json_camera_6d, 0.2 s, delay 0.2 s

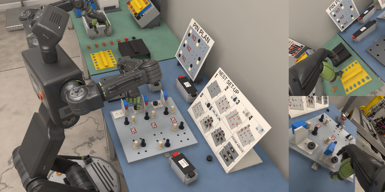R -48 35 1608, 2 72 69, 33 65 -69, 43, tips 15 7 124, 15 86 125, 6 44 73, -10 41 62, -21 40 57. L -260 -391 1803, 1 73 68, -97 17 -17, 34, tips 15 -23 124, 24 -72 125, 6 -71 125, -10 -40 66, -21 -39 59. Base. Camera 1174, 0 -73 -69
{"right": {"position": [-0.048, 0.035, 1.608], "rotation": [0.945, -0.238, 0.224, 0.326, 0.650, -0.686], "gripper": 0.043, "thumb": [0.015, 0.007, 0.124], "index": [0.015, 0.086, 0.125], "middle": [0.006, 0.044, 0.073], "ring": [-0.010, 0.041, 0.062], "little": [-0.021, 0.040, 0.057]}, "left": {"position": [-0.260, -0.391, 1.803], "rotation": [0.244, 0.658, -0.713, -0.970, 0.173, -0.172], "gripper": 0.034, "thumb": [0.015, -0.023, 0.124], "index": [0.024, -0.072, 0.125], "middle": [0.006, -0.071, 0.125], "ring": [-0.010, -0.040, 0.066], "little": [-0.021, -0.039, 0.059]}, "base": [0.000, 0.000, 0.000]}

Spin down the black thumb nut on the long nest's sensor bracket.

{"right": {"position": [-0.056, 0.019, 1.626], "rotation": [0.998, -0.053, -0.017, 0.025, 0.688, -0.725], "gripper": 0.042, "thumb": [0.014, 0.007, 0.124], "index": [0.015, 0.087, 0.125], "middle": [0.006, 0.044, 0.074], "ring": [-0.010, 0.041, 0.065], "little": [-0.021, 0.039, 0.060]}, "left": {"position": [-0.261, -0.391, 1.803], "rotation": [0.243, 0.657, -0.713, -0.970, 0.173, -0.171], "gripper": 0.034, "thumb": [0.015, -0.023, 0.124], "index": [0.024, -0.071, 0.125], "middle": [0.006, -0.072, 0.125], "ring": [-0.010, -0.040, 0.065], "little": [-0.021, -0.039, 0.059]}, "base": [0.000, 0.000, 0.000]}
